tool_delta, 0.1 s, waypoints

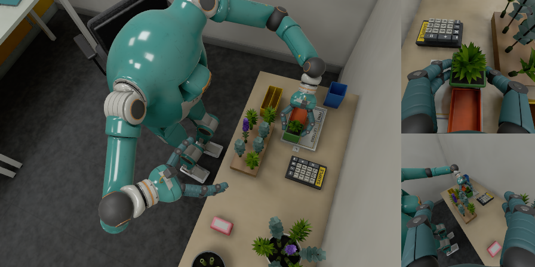R -87 665 232, 75 40 52, 54 9 -84, 126, tips 0 -75 146, 12 74 147, -12 74 147. L 215 992 469, -27 71 -65, -92 1 39, 54, tips 0 36 145, 12 -35 147, -12 -35 147. Base. Camera 1854, -13 89 43, 99 14 0

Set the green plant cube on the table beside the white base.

R500500500 L516503462500500500486t500483496i500514497m500514497 B500501500
